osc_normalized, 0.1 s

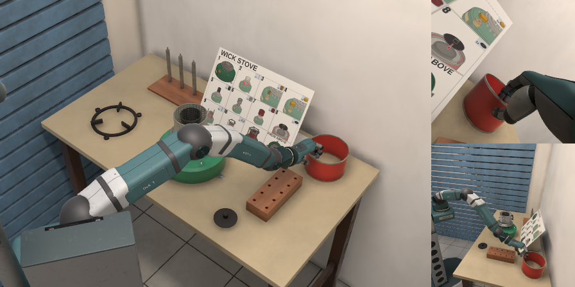R 345 -756 90, 17 -47 -87, 29 -82 50, 23, tips 15 28 124, 21 65 125, 4 65 125. Base. Camera -827 -122 1427, 69 -17 -70, -24 -97 0

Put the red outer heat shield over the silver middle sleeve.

[0.000, 0.000, 0.000, 0.000, 0.000, 0.000, 0.53, 0.000, 0.000, 0.000, 0.000, 0.000, 0.000, 0.000, 0.000, 0.000, 0.000, 0.000, 0.000]
